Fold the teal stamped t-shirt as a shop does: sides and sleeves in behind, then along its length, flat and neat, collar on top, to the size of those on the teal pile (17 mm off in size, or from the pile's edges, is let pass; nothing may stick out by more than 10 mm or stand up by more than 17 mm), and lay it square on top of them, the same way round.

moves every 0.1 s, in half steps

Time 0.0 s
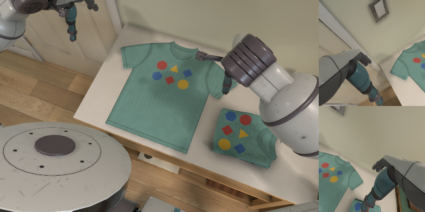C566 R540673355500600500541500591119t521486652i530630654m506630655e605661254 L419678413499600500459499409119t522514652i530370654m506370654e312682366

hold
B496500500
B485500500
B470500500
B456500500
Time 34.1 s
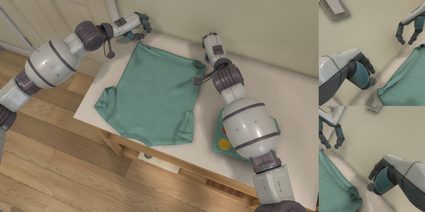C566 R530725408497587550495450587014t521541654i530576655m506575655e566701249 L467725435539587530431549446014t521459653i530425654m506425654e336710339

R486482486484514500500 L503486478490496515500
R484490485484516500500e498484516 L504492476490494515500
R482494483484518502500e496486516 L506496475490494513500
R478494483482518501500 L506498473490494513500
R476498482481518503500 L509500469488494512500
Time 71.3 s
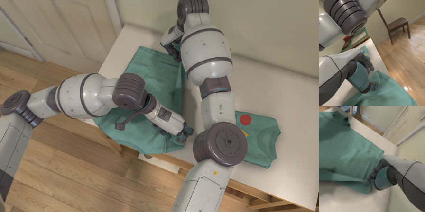C566 R505729404533593483417537541000t519553653i531564656m506563654e524675297 L493723321507600497406507535042t521473653i530411654m506411655e362712344

L507504497500500500500
hold
hold
L500506500
L500512500
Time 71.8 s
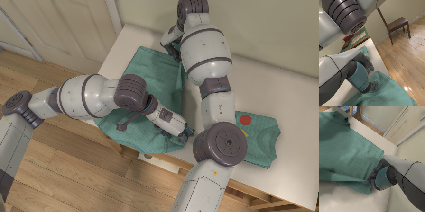C566 R505729404533593483417537541000t519553653i531564656m506563654e525675297 L494724321507600497406507535042t521473653i530411654m506411655e363713344

L502520502
L502524502
L502526502
L502524502
L502522502
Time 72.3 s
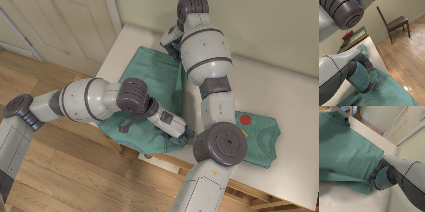C566 R505729404533593483417537541000t519553653i531564656m506563654e525675297 L494731322507600497407507535042t521473653i530411654m506411655e362716342

L502516502
L502508502
hold
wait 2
L500502500
L500506500
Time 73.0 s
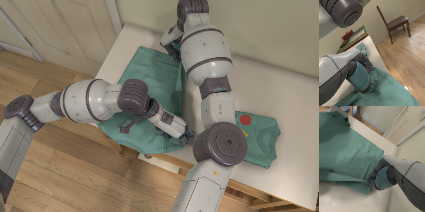C566 R505729404533593483417537541000t519553653i531564656m506563654e525675297 L494733322507600497406507535042t521473653i530411654m506411655e361717342

L500508500
L500508500502500500500
L500508498
L500508498
hold
L500500500
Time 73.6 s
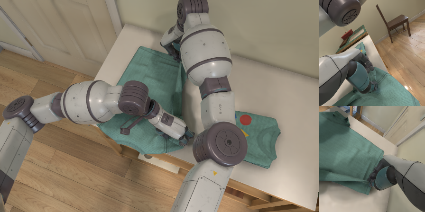C566 R504729404533593483417537541000t519553653i531564656m506563654e524675297 L494734322506600498406507535042t521473653i530411654m506411655e361718341

hold
hold
hold
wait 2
L498500502t500497500i500503500m500504500
L495500503t500495500i500504500m500505500
